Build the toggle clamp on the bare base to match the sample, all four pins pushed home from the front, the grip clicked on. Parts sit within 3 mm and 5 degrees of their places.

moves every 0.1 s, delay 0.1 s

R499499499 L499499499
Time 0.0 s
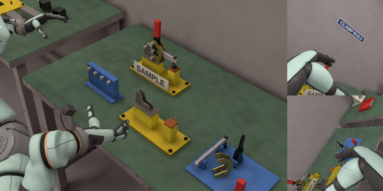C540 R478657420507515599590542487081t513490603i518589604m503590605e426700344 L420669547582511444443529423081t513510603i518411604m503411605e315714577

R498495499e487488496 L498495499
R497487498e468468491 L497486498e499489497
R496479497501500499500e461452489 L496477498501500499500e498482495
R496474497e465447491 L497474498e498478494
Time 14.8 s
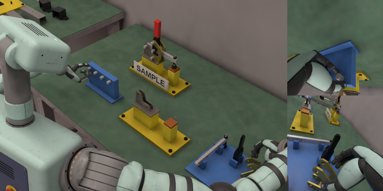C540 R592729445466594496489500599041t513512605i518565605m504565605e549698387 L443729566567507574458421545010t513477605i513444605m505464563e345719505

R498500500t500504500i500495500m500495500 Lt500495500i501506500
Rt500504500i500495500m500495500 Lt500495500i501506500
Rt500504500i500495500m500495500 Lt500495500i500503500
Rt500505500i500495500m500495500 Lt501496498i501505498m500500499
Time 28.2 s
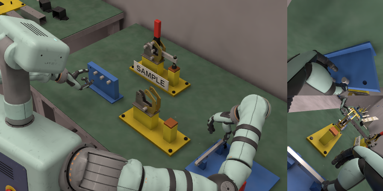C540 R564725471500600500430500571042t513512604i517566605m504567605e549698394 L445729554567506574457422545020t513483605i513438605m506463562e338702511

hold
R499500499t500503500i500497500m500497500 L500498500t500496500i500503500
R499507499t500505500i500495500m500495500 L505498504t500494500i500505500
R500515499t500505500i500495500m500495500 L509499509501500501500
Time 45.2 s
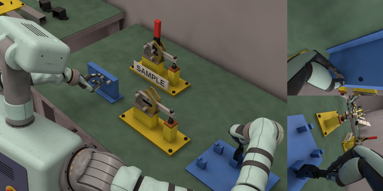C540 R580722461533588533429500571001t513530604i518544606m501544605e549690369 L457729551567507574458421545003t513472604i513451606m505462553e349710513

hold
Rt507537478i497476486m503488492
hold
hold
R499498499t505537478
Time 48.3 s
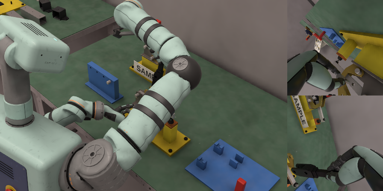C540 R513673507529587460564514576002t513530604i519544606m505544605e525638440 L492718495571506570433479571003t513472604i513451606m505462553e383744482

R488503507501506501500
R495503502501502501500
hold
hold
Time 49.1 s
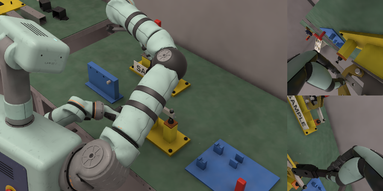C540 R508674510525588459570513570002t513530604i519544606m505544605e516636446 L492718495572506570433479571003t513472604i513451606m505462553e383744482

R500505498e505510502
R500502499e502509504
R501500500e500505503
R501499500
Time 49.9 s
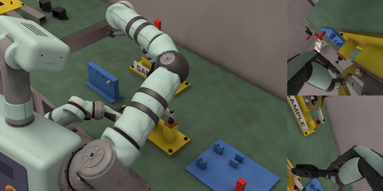C540 R509677511528588460569510571002t513530604i519544606m505545605e518639446 L492718495572506570433479571003t513472604i513451606m505462553e383744482

R494499494504500496500
R493500493505500495500
R494501493504500495500
R495503494503500497500
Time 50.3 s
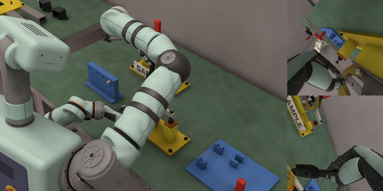C540 R508678509533588465570502572002t513530604i519544606m505544605e519637445 L492718495572506570433479571003t513472604i513451606m505462553e383744482

R497507497502500498500
R498511498
R498513499
R498512499
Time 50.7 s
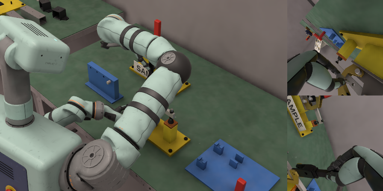C540 R506682508536588468570498572002t513530604i519544606m505544605e519638445 L492718495572506570433479571003t513472604i513451606m505462553e383744482

R499507499
hold
hold
hold
hold
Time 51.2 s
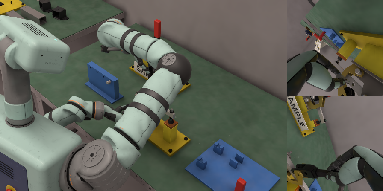C540 R506686508536588468570498572002t513530604i519544606m505544605e519640446 L492718495572506570433479571003t513472604i513451606m505462553e383744482

hold
R499498498
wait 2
R500499499
hold
R499500499
hold
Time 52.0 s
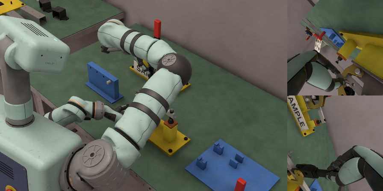C540 R506687508536588468570498572002t513530604i519544606m505544605e520640446 L492718495572506570433479571003t513472604i513451606m505462553e383744482

R499500498
hold
hold
R499498499
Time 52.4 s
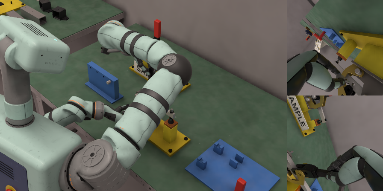C540 R506688508536588468570498572002t513530604i519544606m505544605e520640446 L492718495572506570433479571003t513472604i513451606m505462553e383744482

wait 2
R499502498
R500507498501500500500
R500508498
R499507498501500500500
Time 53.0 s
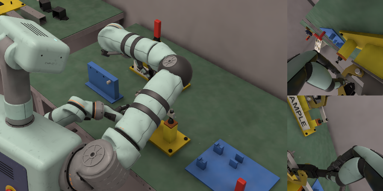C540 R506690508536588469570497572002t513530604i519544606m505544605e520642446 L492718495572506570433479571003t513472604i513451606m505462553e383744482

R499504498
hold
hold
L504498503499499501500
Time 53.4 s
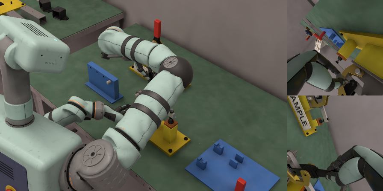C540 R506692508536588469570497572002t513530604i519544606m505544605e521643446 L492718495572506570433479571003t513472604i513451606m505462553e383744482

L509498507498499501500
L509498507
L506499506499500501500
L506498506
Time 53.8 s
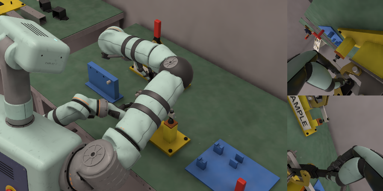C540 R507692508536588469570497572002t513530604i519544606m505544605e521643446 L496718498571508570432480571003t513472604i513451606m505462553e386743484

L507498507
L508498507
L508499507
L508499507
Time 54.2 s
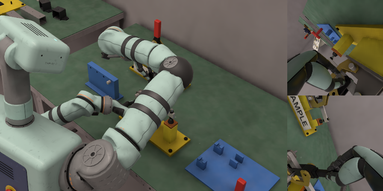C540 R506692508536588469570497572002t513530604i519544606m505544605e521643446 L499718501571509570433480571003t513472604i513451606m505462553e389741487

L507498507
L504498504
hold
hold
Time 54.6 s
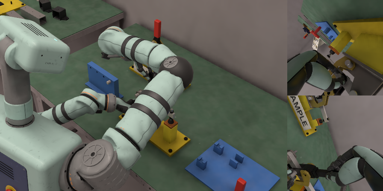C540 R506692508536588469570497572002t513530604i519544606m505544605e521643446 L502718504571509570433480571003t513472604i513451606m505462553e391739489

R499498499 L499499499t500490497i502510497
Lt500497499i501503499
Lt500501500i500499500
Lt500502500i499499500
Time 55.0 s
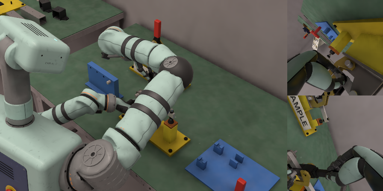C540 R506692508536588469570497572002t513530604i519544606m505544605e521643446 L501718504571509570433480571004t513473604i514450606m505462553e391739489

Lt500502500i499499500
Lt500502500i499498500
L499498499t501505500i500493499m500500501
L498498497t500509500i500489499m500500502
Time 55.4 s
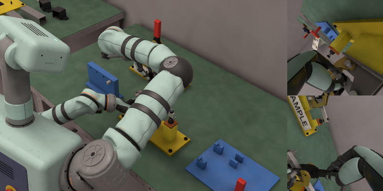C540 R506692508536588469570497572002t513530604i519544606m505544605e521643446 L501718504571509570433480571007t513475605i513448606m505462553e391739489

L492498492t500507500m500501506
L486499488501500500500m500500505
L478501494504500503500i500498500m500500505
L472503505507500506500m500500505e477498508
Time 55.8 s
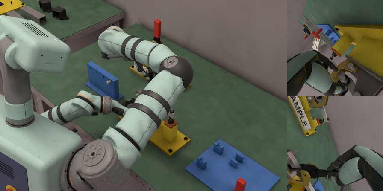C540 R506692508536588469570497572002t513530604i519544606m505544605e521643446 L497718501571509570433478571019t513482605i513438605m505463558e388741488

Re502506501 L467506520510500510500e470491519
L463508531512500512500e464483528
L461509538514500514500e461477531
L462509541515500515500
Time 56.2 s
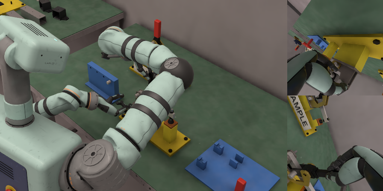C540 R506692508536588469570497572002t513530604i519544606m505544605e521644446 L482722511570508571438457566020t513483605i513438605m505463562e375737495

L463508541515500514500
L465508540514499514500
L471508537512499512500
L477506532510499510500
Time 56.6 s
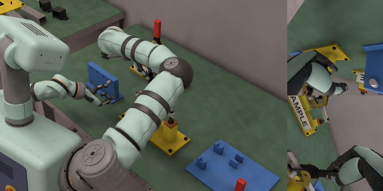C540 R506692508536588469570497572002t513530604i519544606m505544605e521644446 L466726529568507573450432553020t513483605i513438605m505463562e358724506

L485504524508500508500e490486507
L491502516506500506500
L496500508
hold
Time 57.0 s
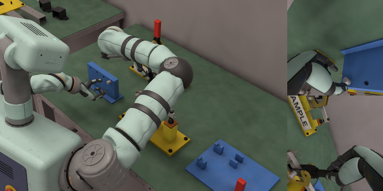C540 R506692508536588469570497572002t513530604i519544606m505544605e521644446 L460729539567506574458422545020t513483605i513438605m505463562e351717509

hold
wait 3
L501498498
L502498498
hold
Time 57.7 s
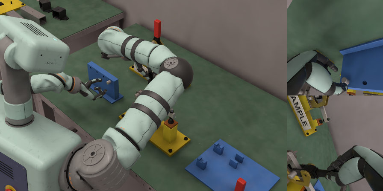C540 R506692508536588469570497572002t513530604i519544606m505544605e521644446 L460729539567507574457422545020t513483605i513438605m505463562e351717510

hold
hold
L505498504t500495500i500504500
L510498509
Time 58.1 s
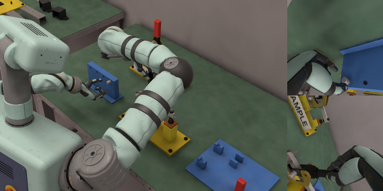C540 R506692508536588469570497572002t513530604i519544606m505544605e521644446 L461729539567507574457422545020t513483605i513438605m505463562e352717510

L511499509t500495500i500504500
L508498506t500495500i500504500
L504498502t500496500i500504500
L501498500t500496500i500504500
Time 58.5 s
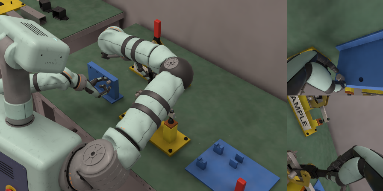C540 R506692508536588469570497572002t513530604i519544606m505544605e521644446 L465729543567507574457422545011t513477605i513443605m505463562e356716512

Lt500496500i500504500
Lt500496500i500504500
Lt500496500i500504500
Li500504500
